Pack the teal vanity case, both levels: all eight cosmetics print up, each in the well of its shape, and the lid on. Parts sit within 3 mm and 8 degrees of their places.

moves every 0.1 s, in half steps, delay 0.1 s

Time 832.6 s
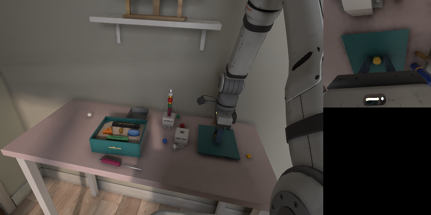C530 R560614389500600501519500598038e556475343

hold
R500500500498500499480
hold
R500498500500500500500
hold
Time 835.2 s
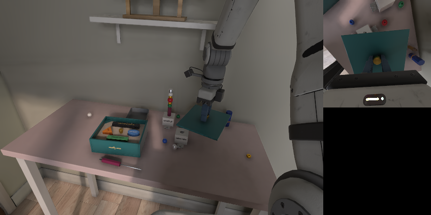C530 R541591389501600500557500582022e546461329

R381492500502566501500
R379494499502564501500
R379494499500566503500
R381494500499566502500
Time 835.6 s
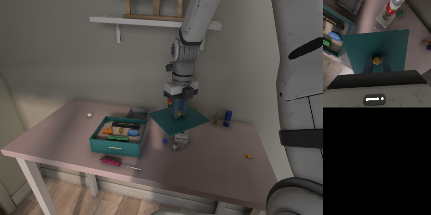C530 R517589389501600500588499548022e534461328

R381496500499566502500
R381498500500560500500
R383504500502554501500
R395518499502540501500
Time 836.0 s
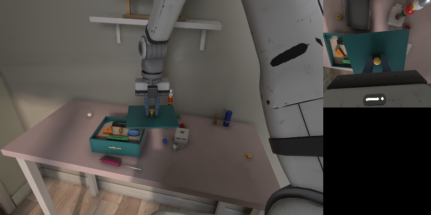C530 R493588389501600500600499505022e522464328

R415530500499524502500
R450534501499512502500
R482530500
R498518499
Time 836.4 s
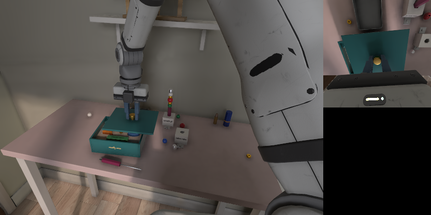C530 R478594389500600500599500489022e512471331

hold
R502500501
hold
hold
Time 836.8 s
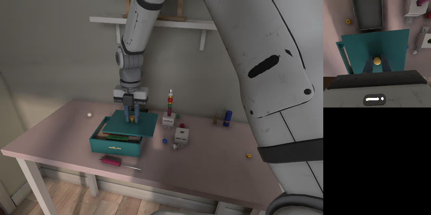C530 R478596389500600500599500489022e512472332

hold
R487498494503500497500
R472500490504500495500
R459500484505498494500
R457500486505498494500
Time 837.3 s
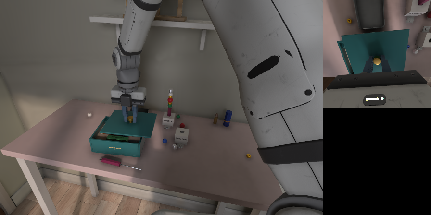C530 R475596388502600501599499489022e510472331

R466498488505500494500
R478500492
R491506495
R497510497
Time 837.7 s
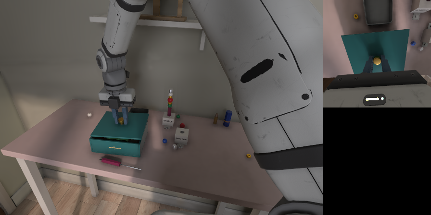C530 R469597386506600504599495489022e505473329

R495508496
R494504495
R495504496497500503500
R500508500495500506500
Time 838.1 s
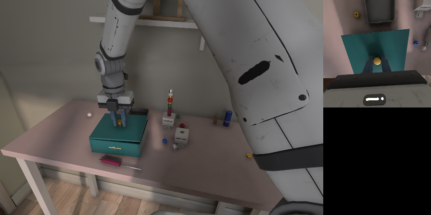C530 R467599385505600504599495489022e504474330

R502510501494500508500
R502508501495500506500
R503504500
R504502501
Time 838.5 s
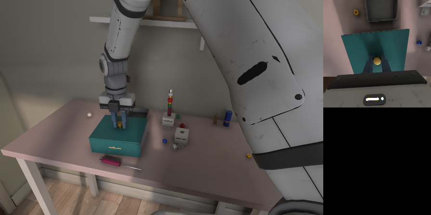C530 R467601385501600500599499489022e505475332

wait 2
R500500500
hold
R500502500499500502510
R500502500499500502509
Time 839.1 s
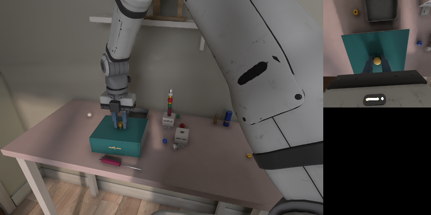C530 R468601385501600500599499489022e505475332

hold
hold
hold
hold
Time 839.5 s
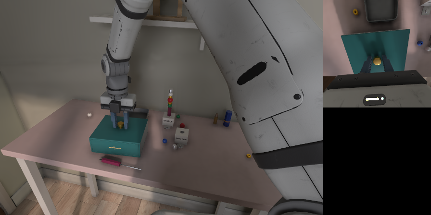C530 R468601385500600500599500489031e505476332

R500488500500500500529
R501474498
R504454495
R507442488
R516430477
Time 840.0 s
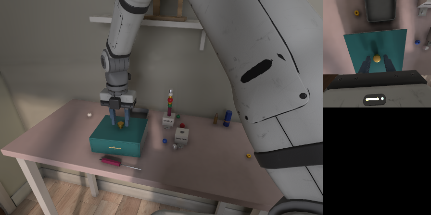C530 R468598385500600500599500489038e506473330

R525426463
R527430460
R525442463
R516460474
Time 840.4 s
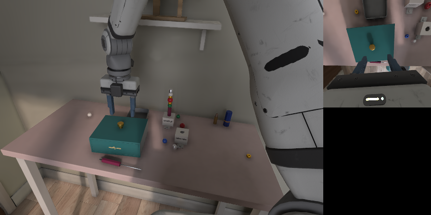C530 R472582378500600500599500489060e513463321

R510476485
R504490493
R501496498
hold
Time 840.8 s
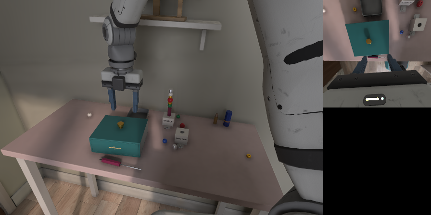C530 R475576375500600500599500489060e516459316

hold
hold
hold
hold
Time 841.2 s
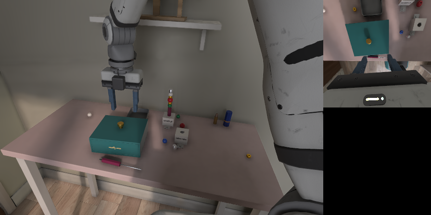C530 R475576375500600500599500489060e516459316

hold
hold
hold
hold
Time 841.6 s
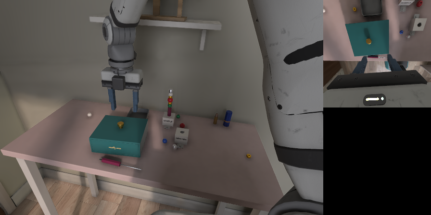C530 R475576375500600500599500489060e516459316

done
